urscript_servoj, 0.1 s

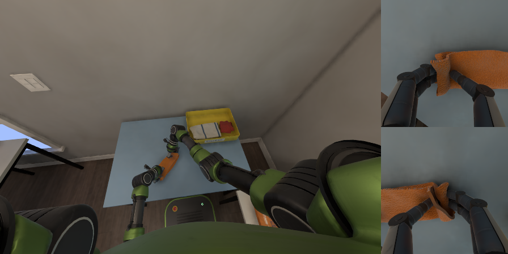R joints -26 26 50 39 -93 65, 487 65 800, -3 3 -100, 73 -68 -5, 22, tips 0 -27 144, 12 12 147, -12 14 147. L joints -1 -28 109 32 -49 122, 340 176 801, 9 4 -100, 73 -68 4, 17, tips 0 19 145, 12 -16 146, -12 -15 147. Torso joints 718. Base. Head -8 56. Camera 101 -10 1712, 55 -8 -83, -14 -99 0
servoj([-0.4587, 0.4487, 0.8785, 0.6888, -1.6277, 1.1373]) # right
rq_move(210) # right
set_thumb([0.000, -0.027, 0.144]) # right
set_index([0.012, 0.012, 0.147]) # right
set_middle([-0.012, 0.014, 0.147]) # right
servoj([-0.0260, -0.4932, 1.9031, 0.5553, -0.8493, 2.1354]) # left
rq_move(220) # left
set_thumb([0.000, 0.019, 0.145]) # left
set_index([0.012, -0.016, 0.146]) # left
set_middle([-0.012, -0.015, 0.147]) # left
set_torso([0.718])
set_base([0.000, 0.000, 0.0000])
set_head([-0.1379, 0.9782])

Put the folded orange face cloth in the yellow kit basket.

servoj([-0.4699, 0.4386, 0.8899, 0.6875, -1.6199, 1.1494]) # right
rq_move(211) # right
set_thumb([0.000, -0.033, 0.145]) # right
set_index([0.012, 0.005, 0.146]) # right
set_middle([-0.012, 0.008, 0.146]) # right
servoj([-0.0376, -0.4815, 1.8910, 0.5375, -0.8518, 2.1565]) # left
rq_move(235) # left
set_thumb([0.000, 0.015, 0.146]) # left
set_index([0.012, -0.012, 0.147]) # left
set_middle([-0.012, -0.009, 0.147]) # left
